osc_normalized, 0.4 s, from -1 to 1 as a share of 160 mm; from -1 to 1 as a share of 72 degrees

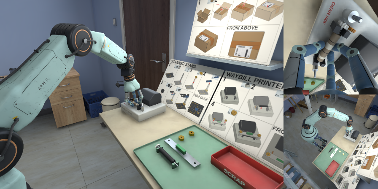R 595 212 73, 18 -3 -98, 98 -11 19, 17, tips 0 -24 147, 8 6 148, -14 8 147. Base. Camera 32 -499 488, 60 70 -37, 75 -67 -5

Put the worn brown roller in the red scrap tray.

[-0.002, 0.001, 0.002, 0.000, 0.000, 0.000, 0.91, 0.000, 0.114, -0.065, -0.122, -0.074, -0.106, 0.123, -0.069, -0.100, 0.000, 0.000, 0.000]
